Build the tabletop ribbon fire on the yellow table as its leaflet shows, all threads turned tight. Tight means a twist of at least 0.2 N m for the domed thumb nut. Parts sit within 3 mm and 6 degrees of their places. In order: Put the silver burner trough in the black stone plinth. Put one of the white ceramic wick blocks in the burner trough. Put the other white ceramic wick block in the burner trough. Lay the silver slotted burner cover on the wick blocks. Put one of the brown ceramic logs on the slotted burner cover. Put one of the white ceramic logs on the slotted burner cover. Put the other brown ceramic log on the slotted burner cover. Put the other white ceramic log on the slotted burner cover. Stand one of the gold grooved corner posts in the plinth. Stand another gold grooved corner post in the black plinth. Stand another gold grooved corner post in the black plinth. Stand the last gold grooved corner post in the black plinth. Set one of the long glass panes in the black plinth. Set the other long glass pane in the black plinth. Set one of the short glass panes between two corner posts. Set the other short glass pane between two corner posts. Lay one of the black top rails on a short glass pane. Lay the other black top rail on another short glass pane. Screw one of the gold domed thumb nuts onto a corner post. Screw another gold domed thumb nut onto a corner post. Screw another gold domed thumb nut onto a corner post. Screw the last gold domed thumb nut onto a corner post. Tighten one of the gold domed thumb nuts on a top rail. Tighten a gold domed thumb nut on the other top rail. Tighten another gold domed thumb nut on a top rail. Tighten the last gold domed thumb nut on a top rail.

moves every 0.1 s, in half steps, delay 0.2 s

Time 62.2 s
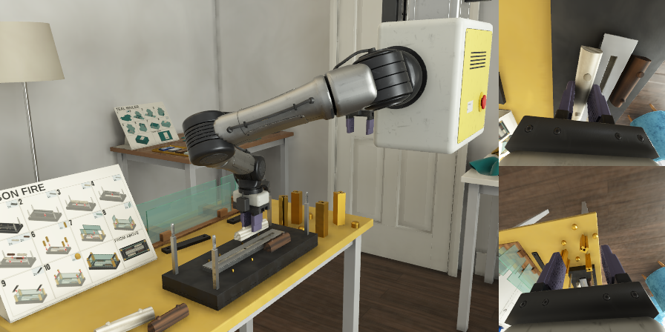C513 R591567646500600500578500438060e672520660 L494624569500600500578500438023e473544499

hold
hold
hold
L500502500
L501504502
L501508502
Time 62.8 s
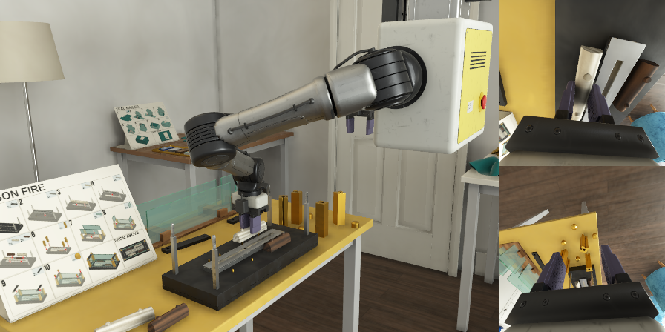C513 R591567646500600500578500438060e672520660 L494624569500600500578500438023e473544498

L501510502
L500512500
L500512500
L500508500
hold
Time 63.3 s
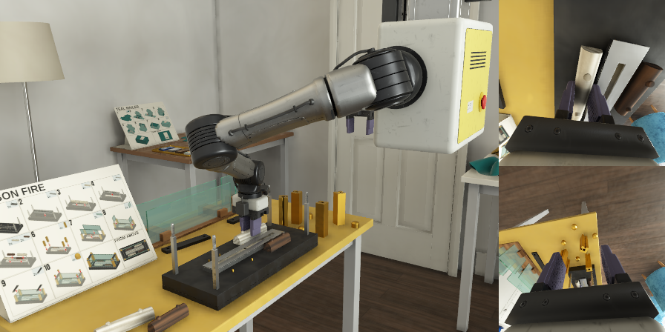C513 R591567646500600500578500438060e672520660 L494627570500600500578500438023e473545499

hold
L500500500500500500512
hold
hold
hold
hold
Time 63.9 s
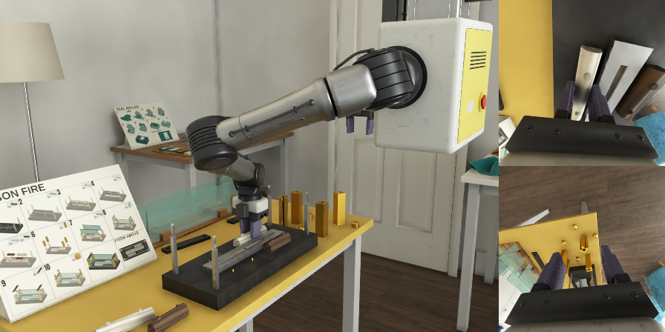C513 R591567646500600500578500438060e672520660 L494628570500600500578500438036e474546499

hold
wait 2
L496476491
L490450481500500500508
L475434456
L465430432
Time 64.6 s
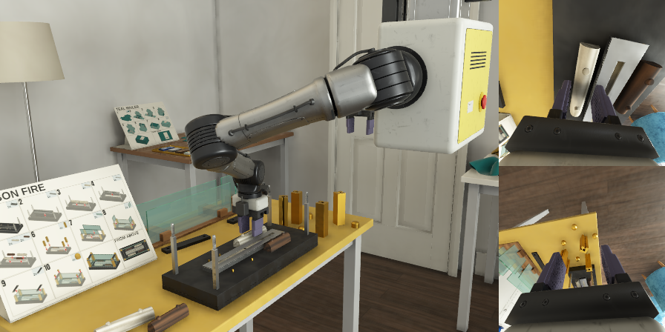C513 R591567646500600500578500438060e672520660 L493621567500600500578500438037e472543496

L457432414e481444404
L452440403e490446394
L448448398e500452387
L447456396e510458385
L447460394e520464387
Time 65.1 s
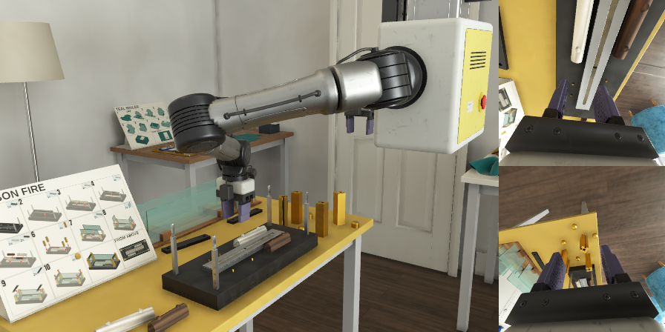C513 R591567646500600500578500438060e672520660 L480604542500600500578501438043e468529470

L447462394e529468388
L446464393e536472396
L444468393e541472402
L443476392
L445486391
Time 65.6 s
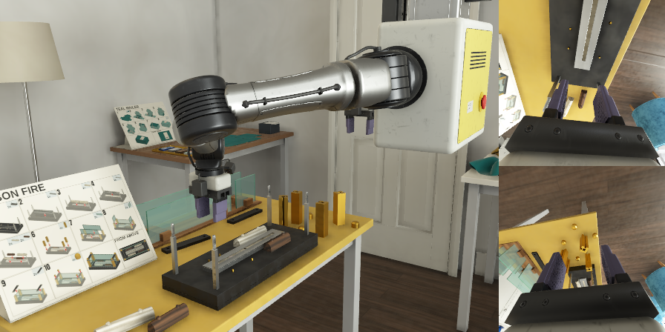C513 R591567646500600500578500438060e672520660 L465594513500600500578500438043e477520440

L444502389
L446520393
L451548404
L459576419
L471596443
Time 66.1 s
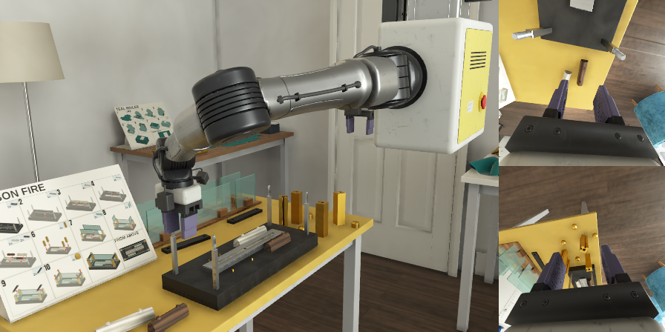C513 R591567646500600500578500438060e672520660 L452598488500600500578500438043e488518422

L483604464
L491590484e478524531
L498568494e478516531
L498536501e488510518
hold
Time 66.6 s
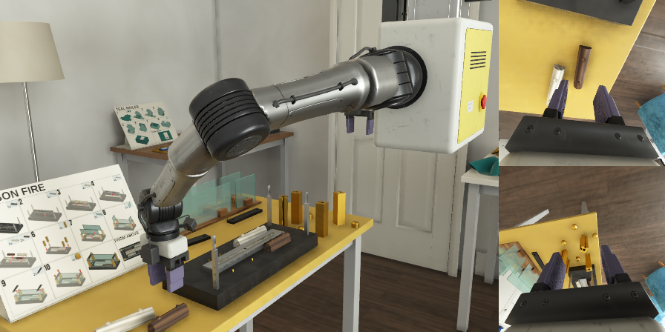C513 R591567646500600500578500438060e672520660 L447623478500600500578500438043e485524428

L500500500500498500500
hold
L500504500
L500524500
L502546499
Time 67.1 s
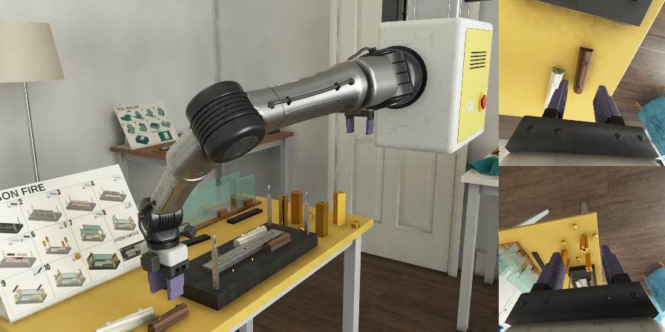C513 R591567646500600500578500438060e672520660 L447624478500600500579500438043e484525428

L503560501500502500500
L502562499500502500460
L500544500500500500460
L500522500500500500460
L497508499
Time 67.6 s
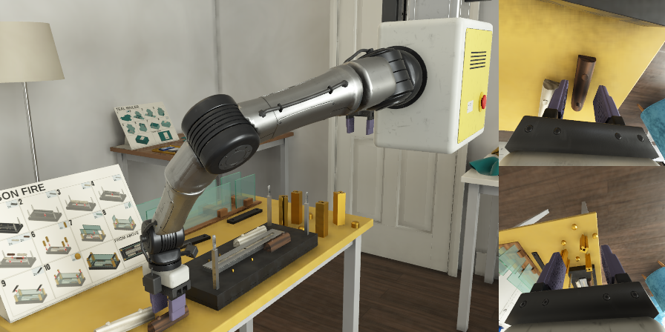C513 R591567646500600500578500438060e672520660 L447638478500600500578500438043e481531435

L500502500500500500460
hold
hold
hold
hold
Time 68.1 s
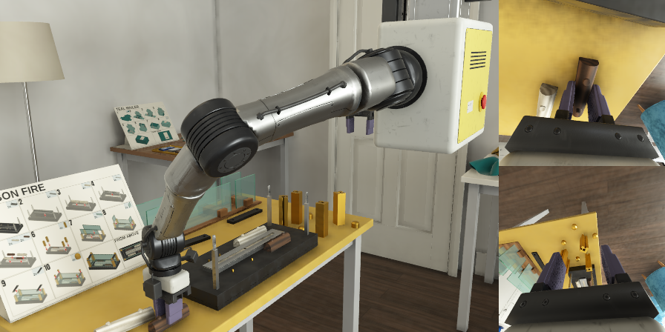C513 R591567646500600500578500438060e672520660 L447638478500600500578500438023e481532435

hold
L501474502
L502444506
L504414516
L510400533
L520400557e503468488
L527412580e491474508
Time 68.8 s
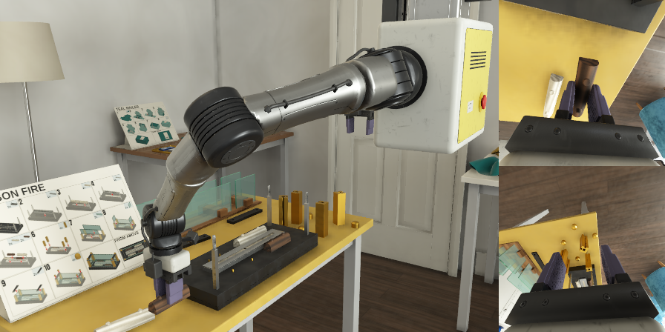C513 R591567646500600500578500438060e672520660 L449622482500600500578500438023e484525429

L535432598
L540452611
L544472618
L542488621
L542508619e457518599
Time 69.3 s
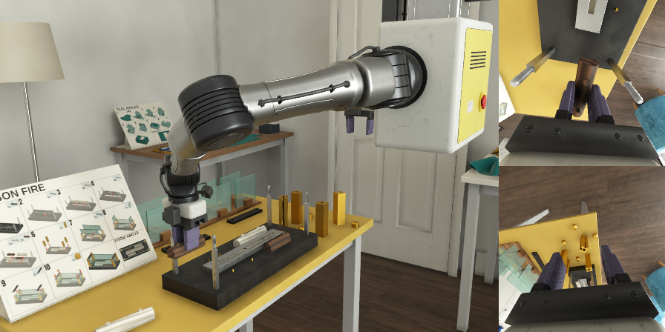C513 R591567646500600500578500438060e672520660 L458605508500600500578500438023e478522438

L541526613e462522605
L534552596
L527576573
L516578543
L508564518
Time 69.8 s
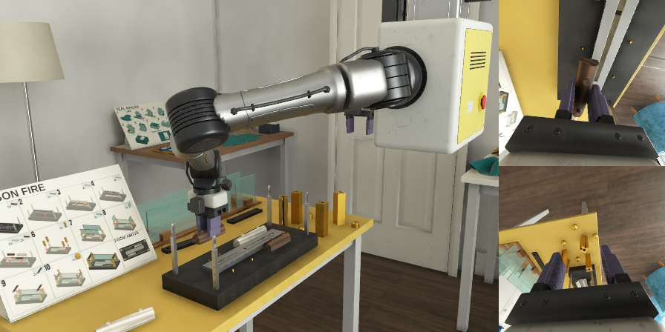C513 R591567646500600500578500438060e672520660 L469618537501600500578499438023e470531464

L501536502
hold
hold
hold
hold
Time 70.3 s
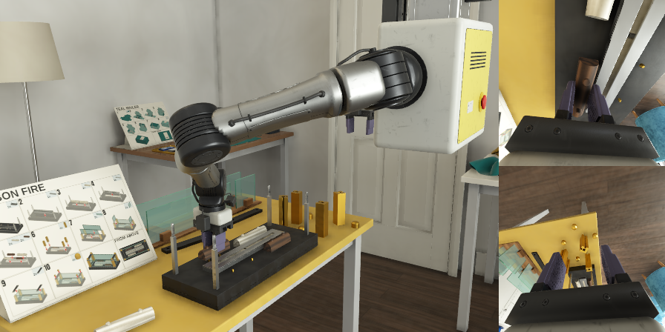C513 R591567646500600500578500438060e672520660 L469624538500600500578500438023e470536468

L500500500
L500502500
L500506500
L499508498
L500510500
L500512500
L500512500
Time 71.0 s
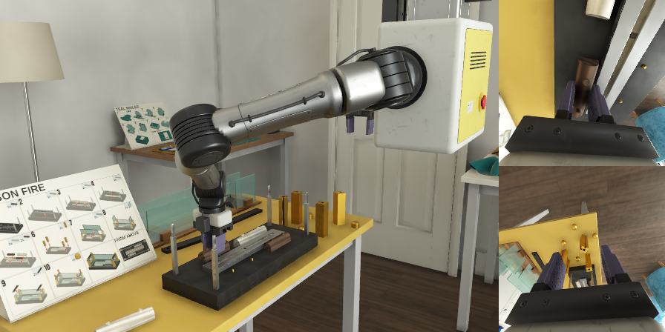C513 R591567646500600500578500438060e672520660 L469626538500600500578500438023e470537468

L500508500
hold
hold
L500500500500500500512
hold
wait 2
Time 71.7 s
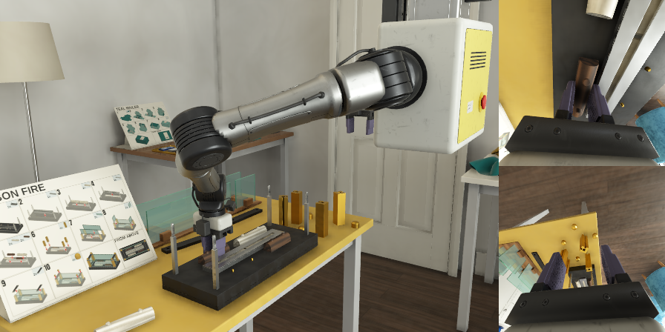C513 R591567646500600500578500438060e672520660 L469628538500600500578500438023e470538469

hold
hold
L500476500
L498448496e494466485
L492418491
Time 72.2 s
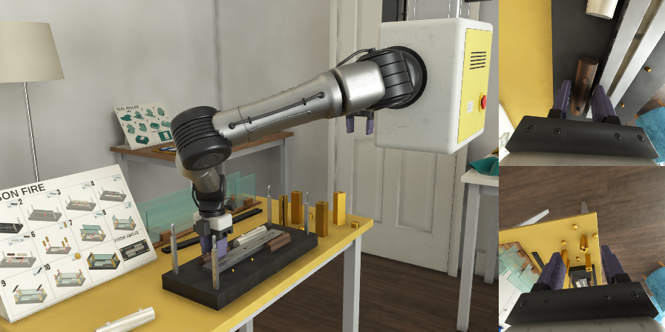C513 R591567646500600500578500438060e672520660 L469627538500600500578500438035e470537468

L486402482500502500508
L477396466
L466402451500504500500
L452420433500506500500
L442444418500508500500
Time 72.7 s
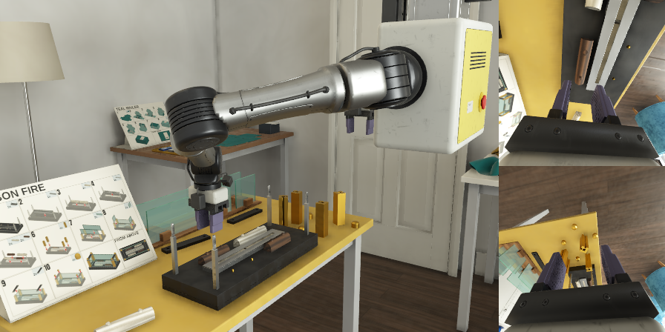C513 R591567646500600500578500438060e672520660 L464601531500600501577500436038e471523455

L434470406497508499500e529478429
L433492402497508499500e528484438
L431508403500508500500e529492444
L431522403500508500500e523500458
L434530404500506500500
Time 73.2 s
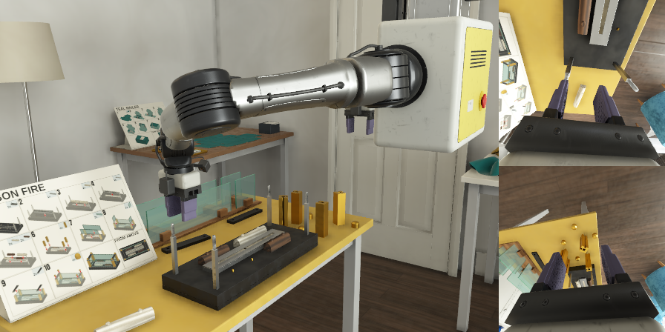C513 R591567646500600500578500438060e672520660 L447594507500600500572500431043e478518437

L435538408501508502500
L438550409499508503500
L443564418498506501500
L452578433500506500500
L464586450
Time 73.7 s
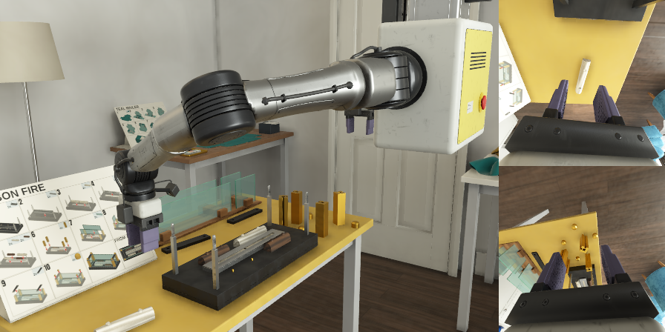C513 R591567646500600500578500438060e672520660 L431604484500600500568500426043e481521432

L479578472
L493562488499502503500e488522527
L497534499
L499510503
hold
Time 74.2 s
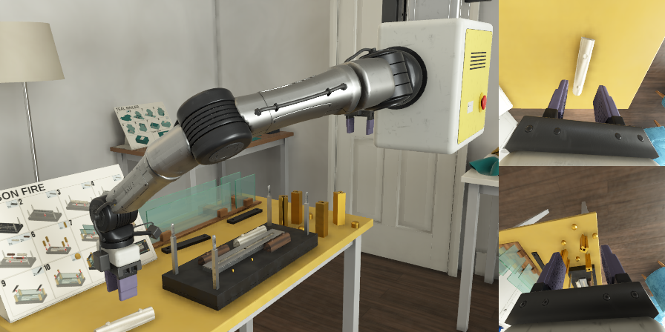C513 R591567646500600500578500438060e672520660 L424623474500600500566500424043e479528438

hold
L500524500
L500548500499500498500
L503564503
L501562502500500500460
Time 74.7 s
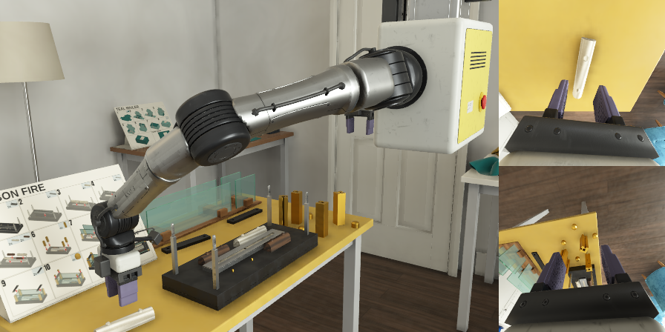C513 R591567646500600500578500438060e672520660 L424628474500600500566500424043e478531441

L500544500500500500460
L500522500500500500460
L500508500500500500460
hold
hold
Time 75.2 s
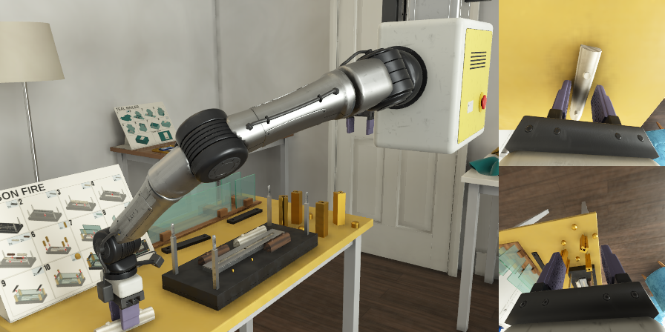C513 R591567646500600500578500438060e672520660 L424638475501600500566499424024e477537446

hold
L507478506501498502500
L516454513
L533434527500498500500
L551426544499496498500e507450465
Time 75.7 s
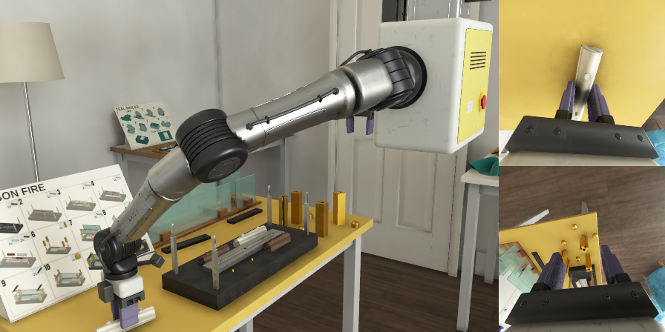C513 R591567646500600500578500438060e672520660 L426635476500600500566500425023e478534442

L565426557499494498500
L574430562500494500500
L579432564502494499500
L582436565501494497500
L581438568499492498500
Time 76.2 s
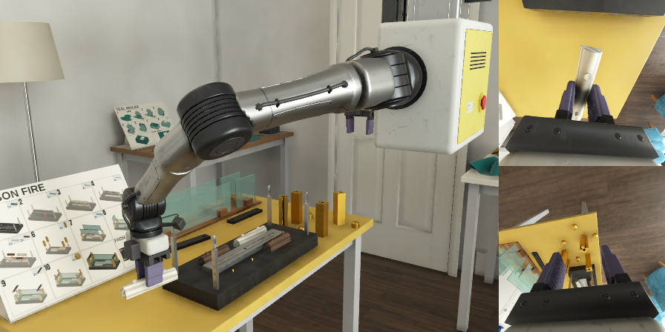C513 R591567646500600500578500438060e672520660 L441616489499600500569500428023e481523433

L582442570499492498500
L584448571502494499500e489486515
L587456572502494499500
L590472575499492498500
L592492574499492498500
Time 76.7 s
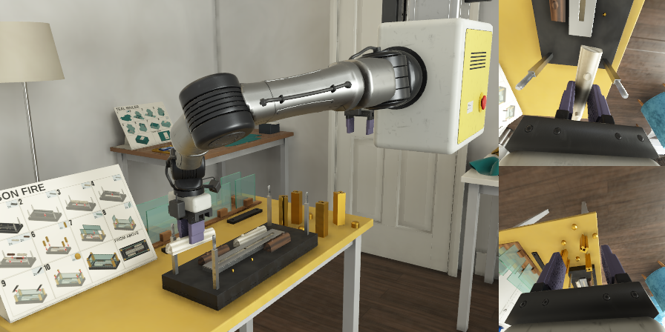C513 R591567646500600500578500438060e672520660 L464601507500600501574501433023e479520435

L585528568502494499500
L571562559502494499500
L550588542e479546569
L530598524500498500500
L513586510
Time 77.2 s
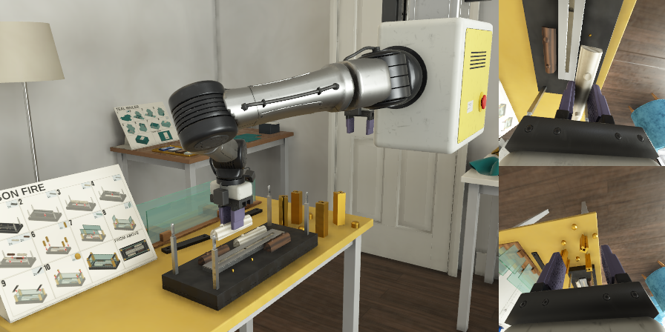C513 R591567646500600500578500438060e672520660 L486607524500600501578500437023e472528453

L505564502
L500532500
hold
L497500499
hold
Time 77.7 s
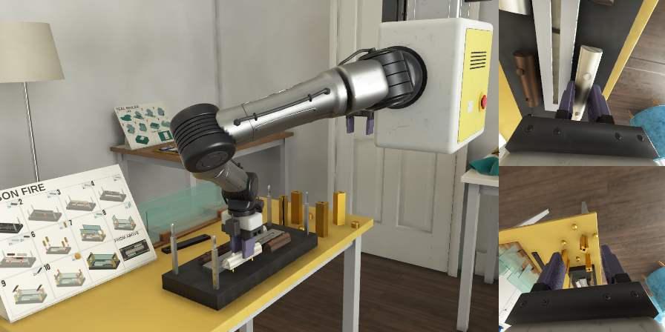C513 R591567646500600500578500438060e672520660 L488624527500600500578500438023e472536458

hold
L500502500
L498506501
L498510501
L500510500
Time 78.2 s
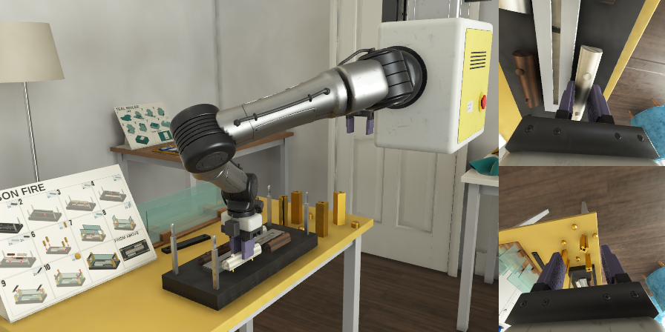C513 R591567646500600500578500438060e672520660 L488625526500600500578500438023e472536458

L499510498
L499510498
L500508500
hold
hold
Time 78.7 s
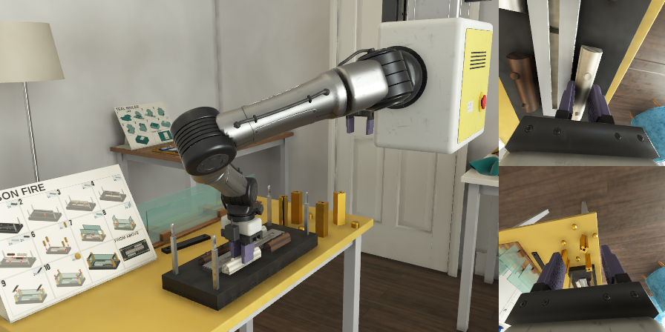C513 R591567646500600500578500438060e672520660 L488627526500600501578500438023e473537459

hold
L500498500500500500512
hold
hold
hold
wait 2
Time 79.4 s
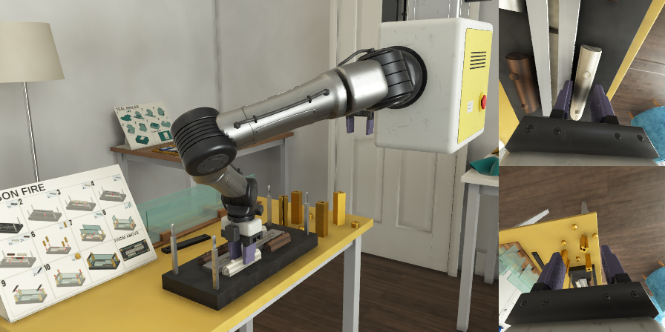C513 R591567646500600500578500438060e672520660 L488627526500600501578500438035e473537459

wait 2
R487512486 L498476496
R473526468500500500490 L498448490
R459540450 L491418478
R449550437500498500500 L489400468e508444447
R442558429 L490390461e515438433
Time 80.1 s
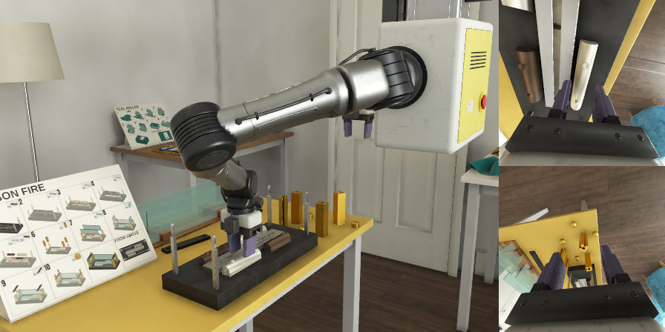C513 R586572640500600500578500438060e665525662 L487617524500600501578500438035e473532453

R438560426 L488386455e524442429
R439562424498498501500 L486386452
R439562424 L486386452
R439560424500498500500 L488390451
R438560424 L487398453
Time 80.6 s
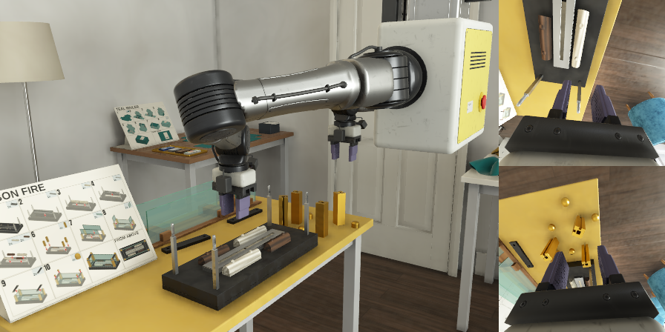C513 R570589620500600500579500439050e639544664 L484587512500600501578501438035e480517434

R441558427 L488418462
R446552434 L492440471
R459542448500498500500 L496468484
R469530463
R483516481
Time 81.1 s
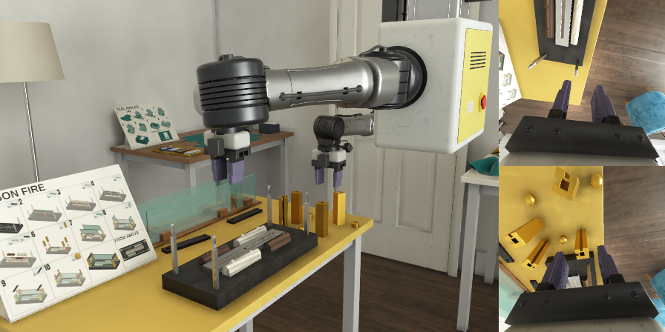C513 R554604601501600500580500440050e617560655 L481567503500600501578500438035e488513422

hold
hold
hold
R497524499
R493548499
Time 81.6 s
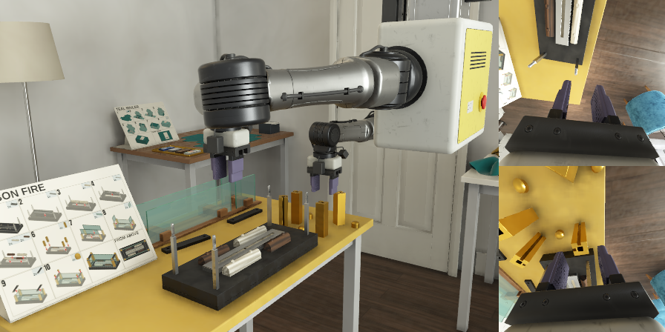C513 R553606600500600500580500440050e614562654 L481567504500600501578500438035e488513422

R494562496
R495562498501502502460
R496544500501502502460
R498522501500500500460
R500508500
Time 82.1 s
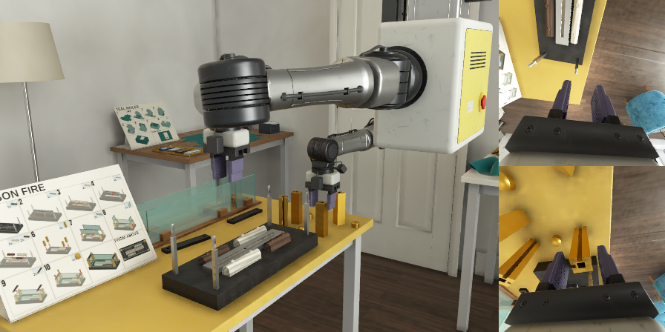C513 R551619599500600500580500440050e615568650 L481567503500600500578500438035e488513422

R500502500500500500460
R500500500500500500466
hold
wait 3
R500474500
R499446498500498500500
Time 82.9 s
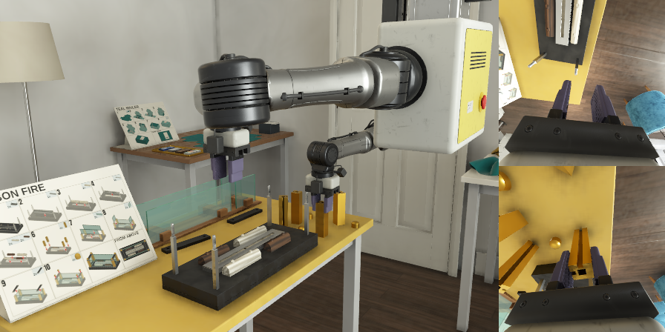C513 R551620599500600500580500440030e615568650 L481567504500600501578500438035e488513422

R497414497500492500500e480464519
R493394494500486500500e468454522
R489382489500474500500 L500500500
R485380480500462500500
R482392473500448500500e434432513
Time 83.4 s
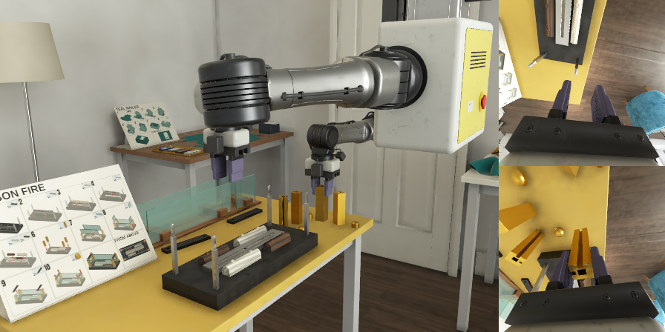C513 R551600598500600500584500446030e609558654 L481567504500600501578500438035e488513422

R479408470500438500500e430422510
R476428469500434500500e436432503
R477446466498432501500e440430497
R477462466497432499500e447440492
R478470468500434500500e453460485
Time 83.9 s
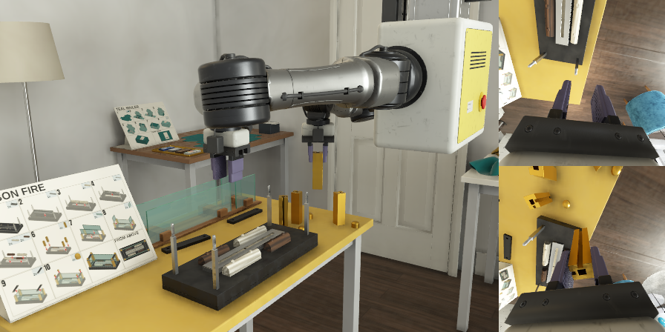C513 R545575590500600500600500503030e591540656 L481567503500600500578500438035e488513422

R477476466500434500500
R477482466500434500500
R478492468500436500500
R479504472500440500500
R484522478500454500500
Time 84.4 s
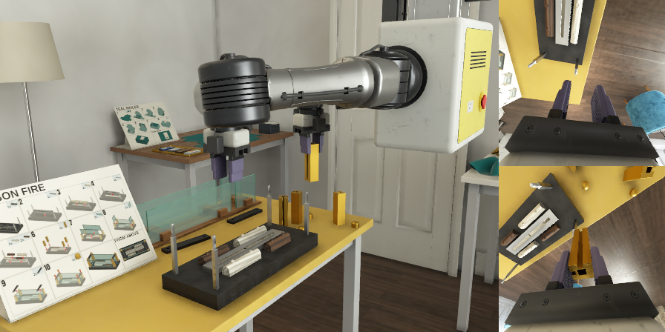C513 R539569581500600500579500561030e579533651 L481567503500600500578500438035e488513422

R490534487498472501500
R498524494498486501500
R499508498
hold
hold
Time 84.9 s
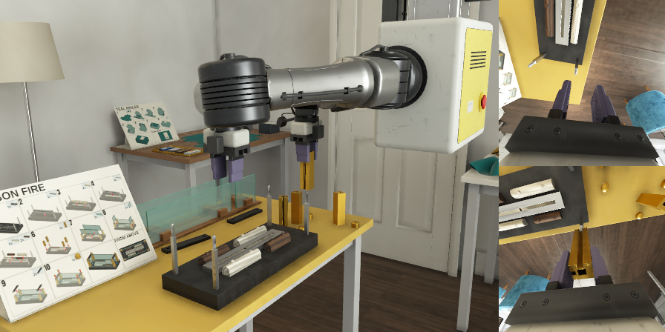C513 R536575578500600500562500579030e577535648 L482567503500600501578500438035e488513422

hold
R499502503
R499506503503502501500
R498510501
R500510500500500500500
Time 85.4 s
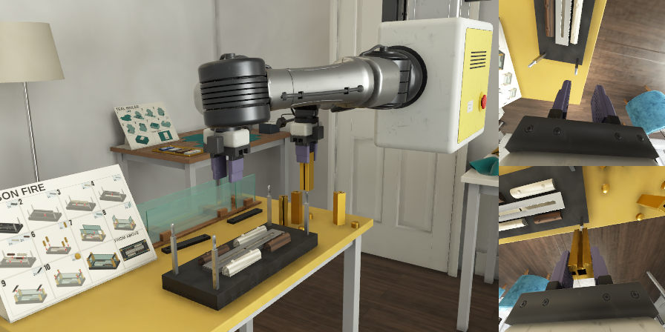C513 R536575578500600500562500578030e577536648 L481567503500600501578500438035e488513422

R500510500
R500510500
R500510500
R500510500
R500510500
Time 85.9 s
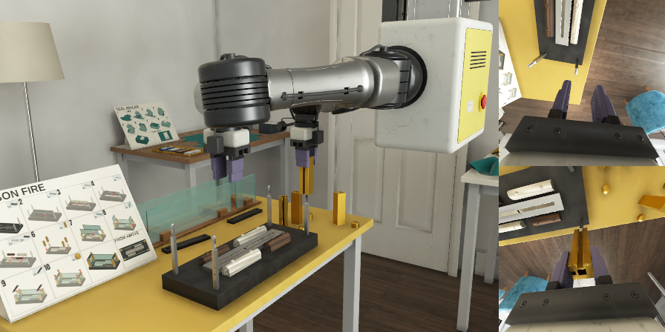C513 R536579578500600500562500578030e577537648 L481567503500600501578500438035e488513422

R500510500
R500510500
R500510500
R500510500
R500510500
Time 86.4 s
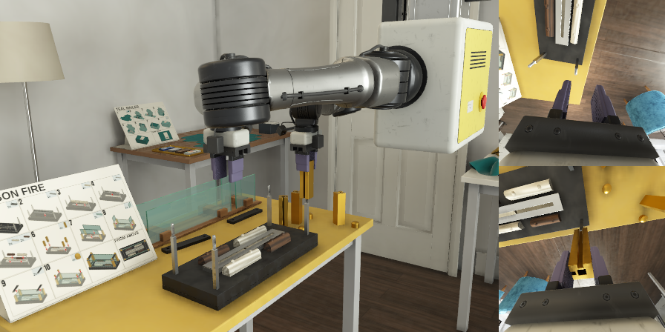C513 R536582578500600500562500578030e578539648 L481567503500600501578500438035e488513422

R500510500
R500510500
R500510500
R500510500
R500510500
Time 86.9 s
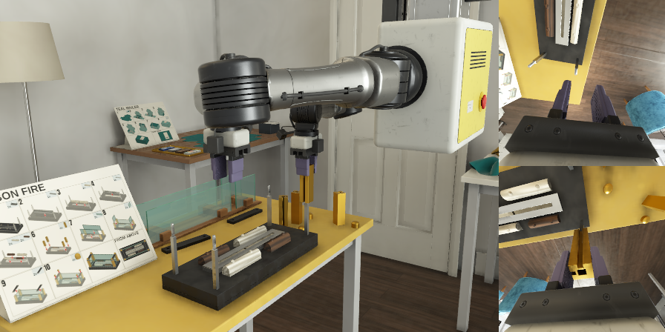C513 R536585578500600500562500578030e578541648 L481567503500600501578500438035e488513422

R498506501
hold
hold
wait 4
R498522501
R498548501
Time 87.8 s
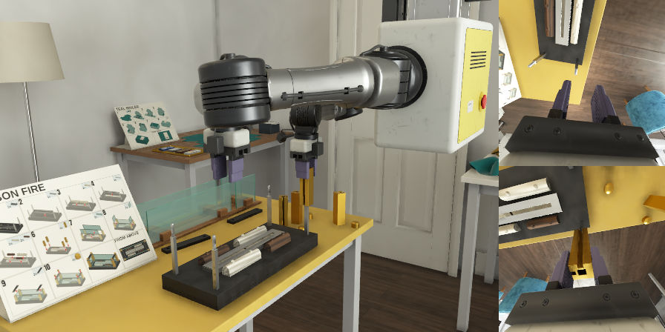C513 R536586578500600500562500578030e578542647 L481567503500600501578500438035e488513422

R500566500
R500570500
R500566500
R500558500
R498544501500500500500
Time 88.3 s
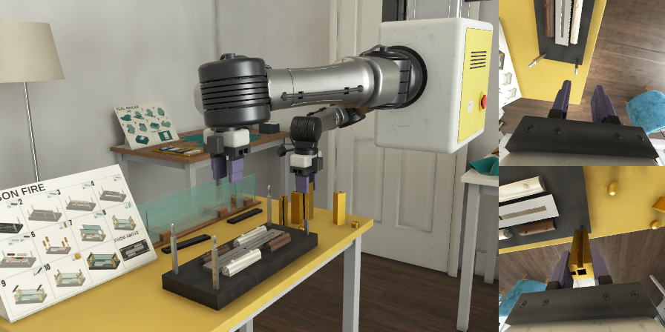C513 R536603578500600501562500578030e581550645 L482567503500600500578500438035e488513422

R498530501500500500514
R498514501
hold
R498498501
hold
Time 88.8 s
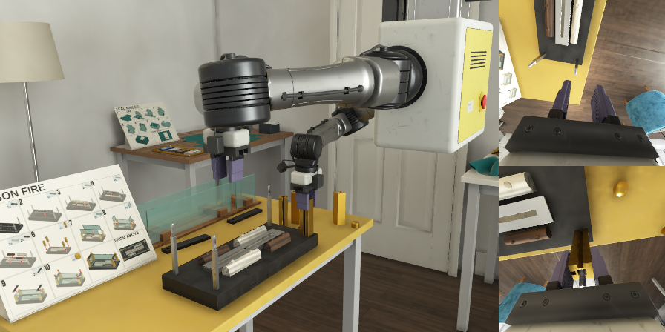C513 R536610578499600501562500578033e582554644 L482567503500600501578500438035e488513422

hold
hold
hold
R501474502 L509506522500498500514
R503444503 L520512548
